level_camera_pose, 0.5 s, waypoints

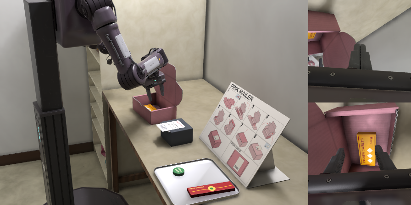R 9 702 1772, 15 96 22, -87 23 -43, 60. L -104 635 2032, 81 59 -7, 39 -44 81, 0. Base. Camera 827, 0 38 92, 100 0 0
R502676693515596522413523457060 L474659758581559493539456581000 B500500500

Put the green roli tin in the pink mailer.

R520676648512598517412518456058 L474659758581559493539456581005
